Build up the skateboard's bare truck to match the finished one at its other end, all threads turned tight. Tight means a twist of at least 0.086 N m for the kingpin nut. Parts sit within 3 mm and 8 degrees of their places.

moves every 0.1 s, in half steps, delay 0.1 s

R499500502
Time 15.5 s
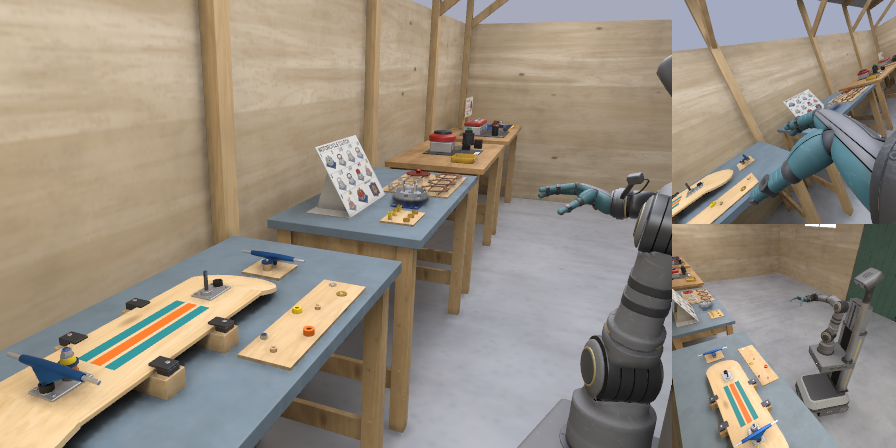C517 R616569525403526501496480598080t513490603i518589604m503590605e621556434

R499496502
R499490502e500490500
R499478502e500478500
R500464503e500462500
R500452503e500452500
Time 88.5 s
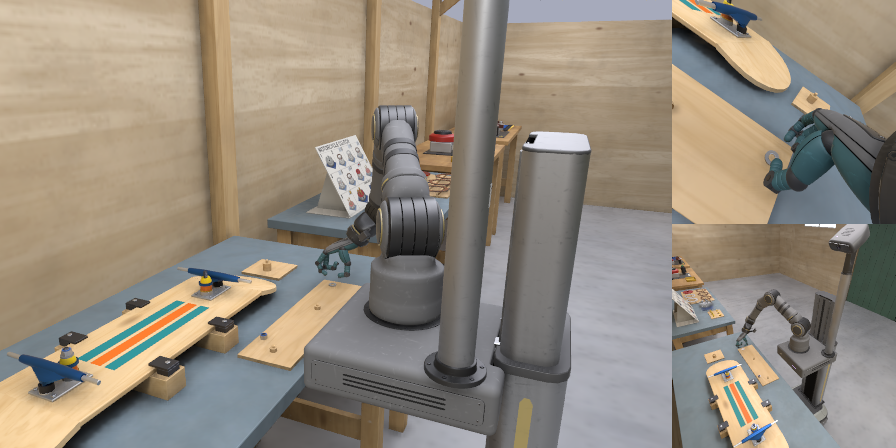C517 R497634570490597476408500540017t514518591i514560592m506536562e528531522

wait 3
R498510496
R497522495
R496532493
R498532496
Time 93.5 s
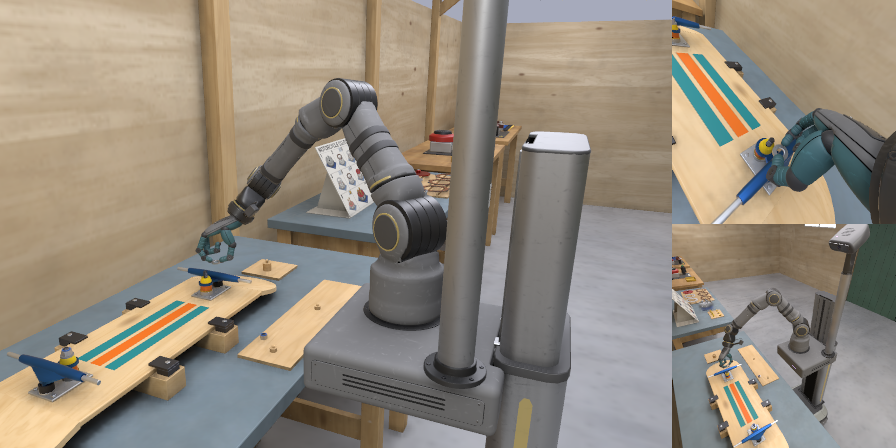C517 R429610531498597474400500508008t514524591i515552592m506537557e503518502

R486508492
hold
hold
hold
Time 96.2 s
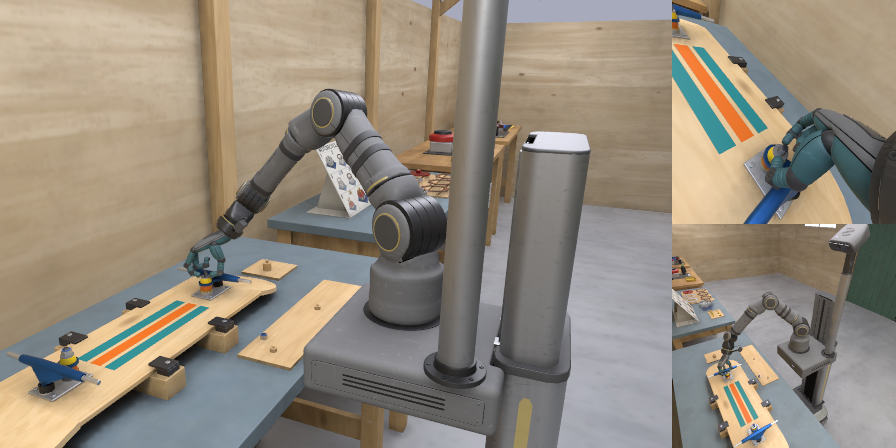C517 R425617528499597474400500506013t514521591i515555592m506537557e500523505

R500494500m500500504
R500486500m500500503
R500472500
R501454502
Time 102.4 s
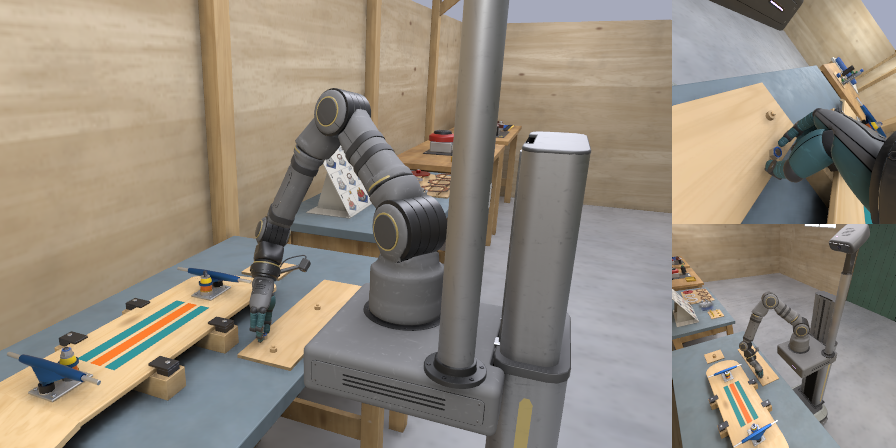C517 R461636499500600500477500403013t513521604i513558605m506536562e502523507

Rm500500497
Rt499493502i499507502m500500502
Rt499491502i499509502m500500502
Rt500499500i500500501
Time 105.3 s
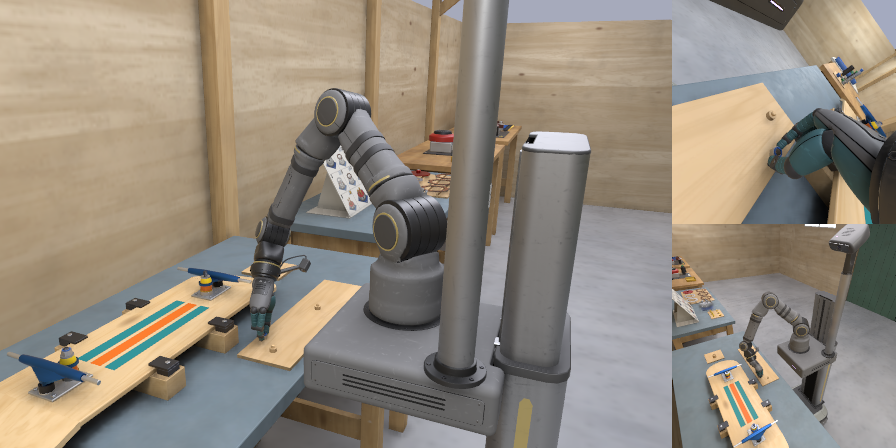C517 R461636499500600500477500403006t513526604i513553605m506537553e502523507

Rt500497500
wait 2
R500492500
R498480501
R498468501t500499500m500500502
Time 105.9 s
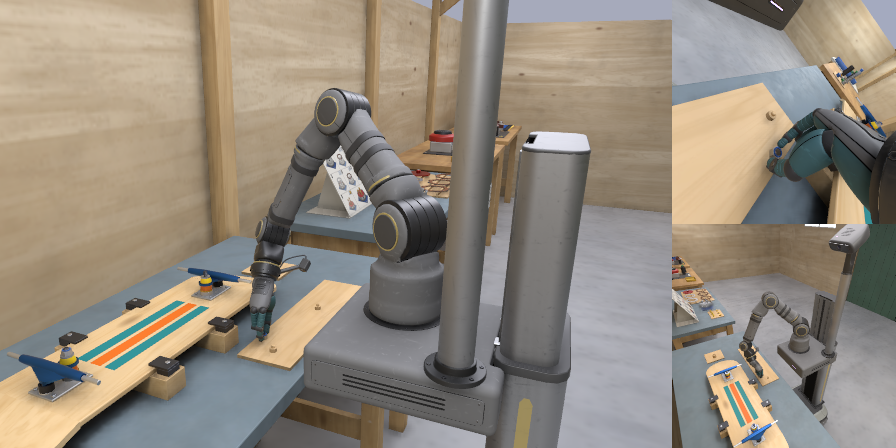C517 R461636499500600500477500403010t513523604i513555604m506537553e502523507

R500460500t500498500i500502500m500500505
R500466500t500498501i500502501
R500478500m499500505
R500490500t500499501m499500505
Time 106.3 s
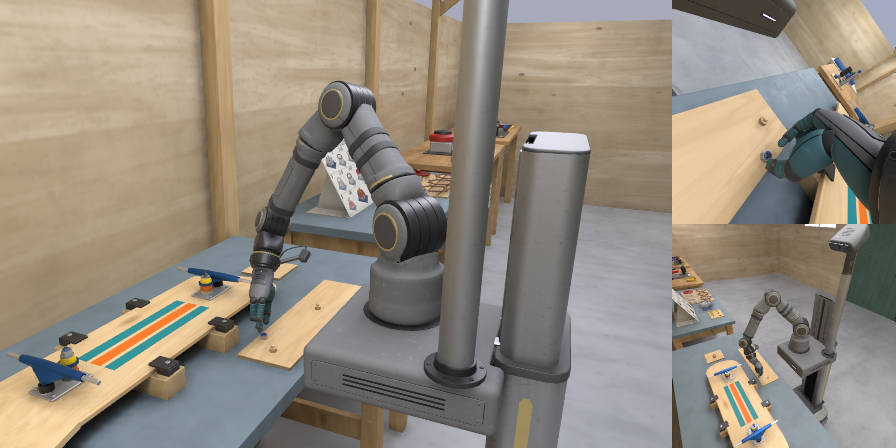C517 R461630499500600500477500403013t513522604i513557605m506537557e504519504

hold
Ri499500500m500500503
hold
R501502502
R500512500500498500500
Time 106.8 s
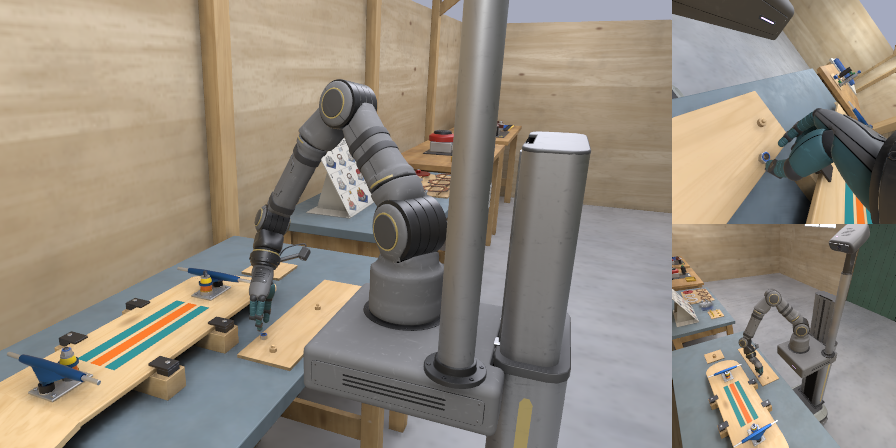C517 R461629499500600500477500403014t513521605i513558605m505537562e504519504

R498526501
R498536501
R498538501500498500500
R500528500
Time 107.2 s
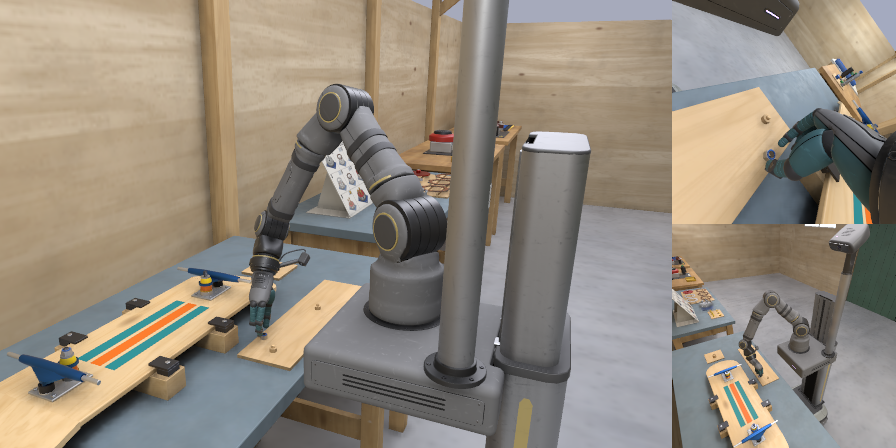C517 R461633499500600500478500402014t513521605i512558605m505537562e503521505

R500514500
hold
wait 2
Rt500506500i500494500
hold
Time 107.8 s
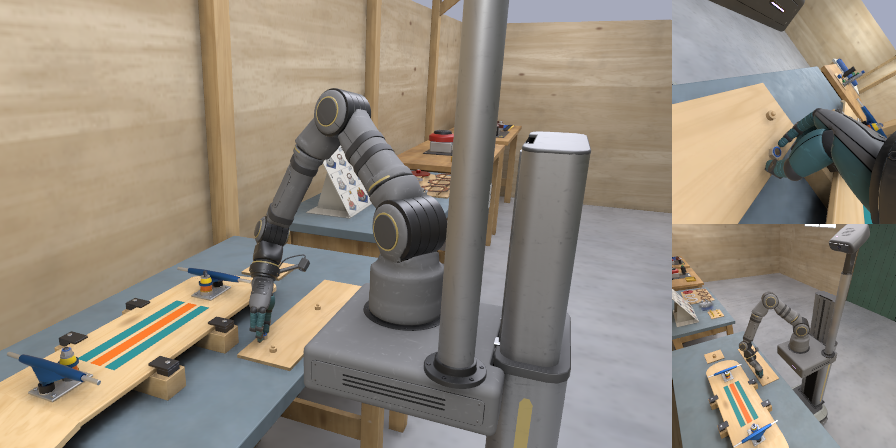C517 R461636499500600500478500402014t512521605i512558605m505537562e501523507

Rt500506500i501494500
Rt500506500i501493500
Rt500505500i501493500
Rt500506500i501492500
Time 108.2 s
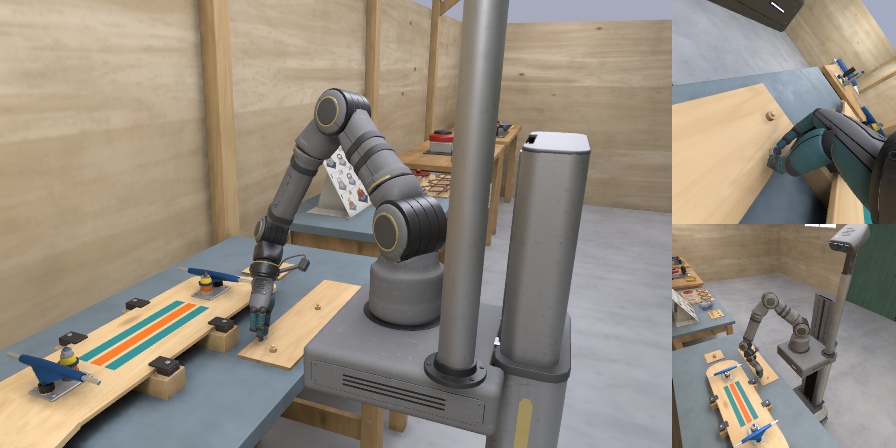C517 R461636499500600500478500402005t513527605i513553606m505537562e501523507

Rt500504499i501493498
Rt501509496i502489495m500500498
Rt502514494i503484493m500500497
Rt502515494
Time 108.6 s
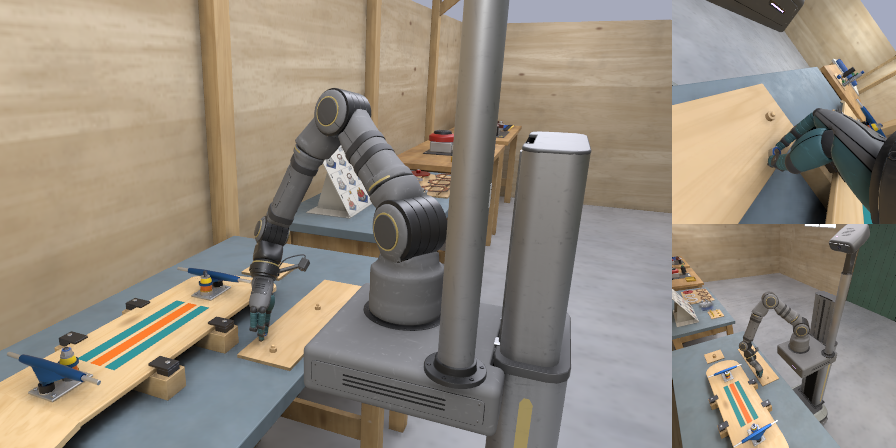C517 R461636499500600500478500402003t512528605i513551606m505537562e502523507

Rt502516495m500500497
Rt502515495
Rm500500497
hold
hold
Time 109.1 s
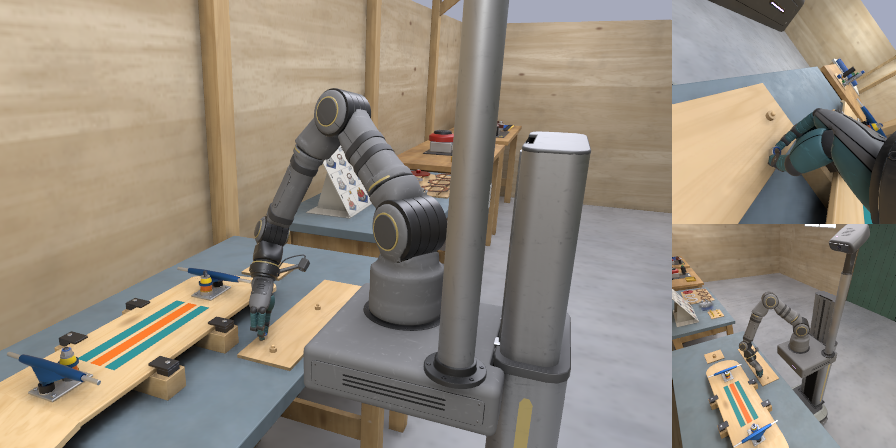C517 R461636499500600500478500402002t513528604i514550606m505537557e501523507

R499486503m500500498
R496468505
R484434513500506500500
R469408526500512500500m500500498
R447398545499518498500
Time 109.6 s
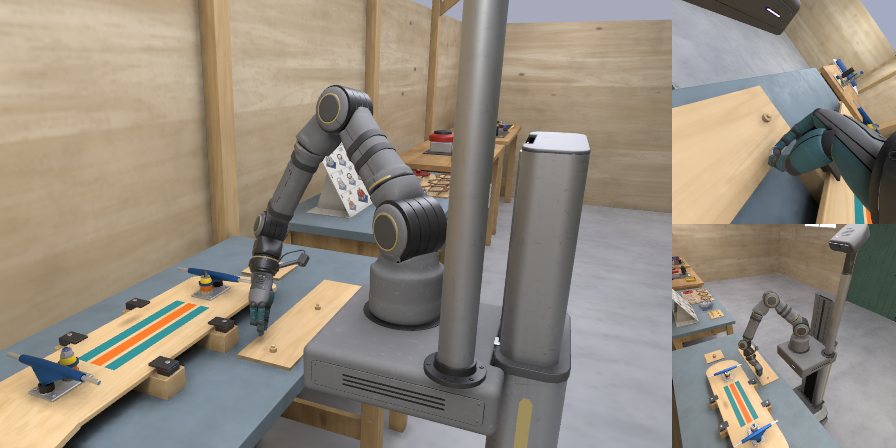C517 R460632500500600500478500402002t513528604i514550606m505537555e503521505

R426402561499524498500
R411414574500528500500
R400424580500532500500e475516504
R397434583500534500500
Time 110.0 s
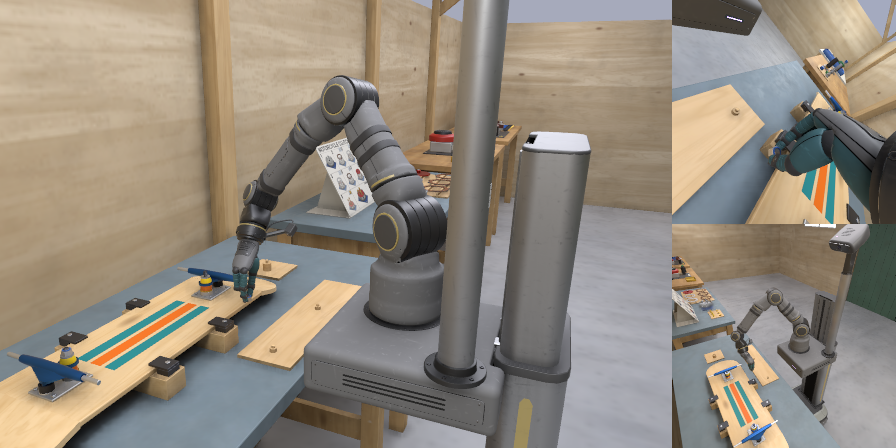C517 R450616508500600500466500406002t513528604i514550606m505537554e504517502

R399442582500534500500
R409462575500530500500
R419480565501524502500
R438502550501516502500
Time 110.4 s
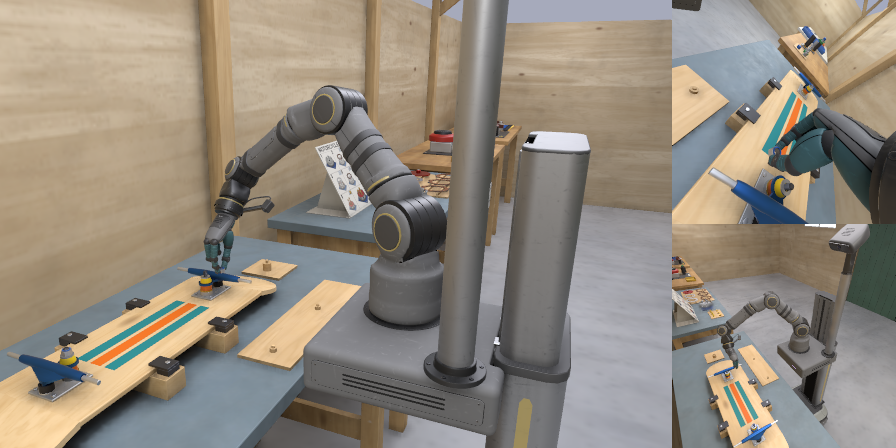C517 R434606521501600500450500414002t513528604i514550606m505537554e499522504

R454514537501510502500
R473516522
hold
hold
